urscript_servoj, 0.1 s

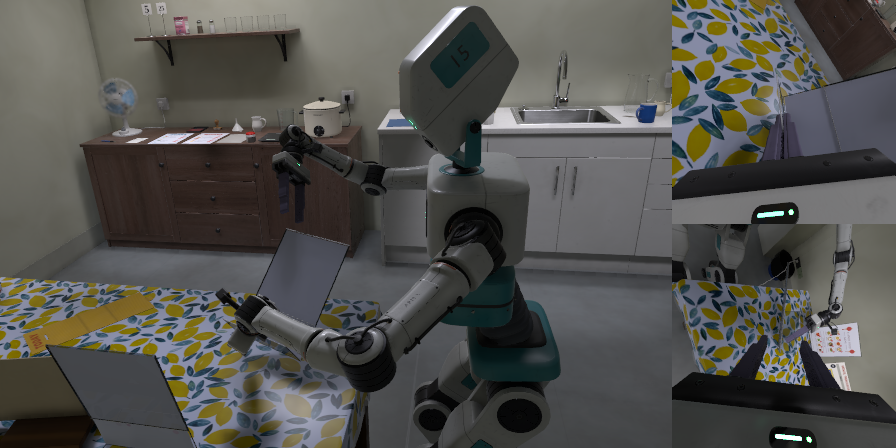R joints 73 32 -37 73 -73 103 -117, 516 -114 307, -14 75 -65, 36 65 67, 61. L joints 60 50 -69 89 -80 46 7, 577 141 79, 33 -66 -68, -39 -75 54, 2. Torso joints 306. Base. Camera 129 1184 825, 18 -91 -38, -98 -18 -6
servoj([1.2658, 0.5509, -0.6394, 1.2702, -1.2741, 1.7996, -2.0427]) # right
rq_move(134) # right
servoj([1.0407, 0.8811, -1.2060, 1.5479, -1.3982, 0.8042, 0.1156]) # left
rq_move(251) # left
set_torso([0.306])
set_base([0.000, 0.000, 0.0000])

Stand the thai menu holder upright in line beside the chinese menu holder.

servoj([1.2622, 0.5546, -0.6385, 1.2670, -1.2723, 1.8047, -2.0535]) # right
servoj([1.0247, 0.8702, -1.1867, 1.5246, -1.3373, 0.8169, 0.0580]) # left
rq_move(255) # left
set_base([0.000, 0.000, 0.0002])
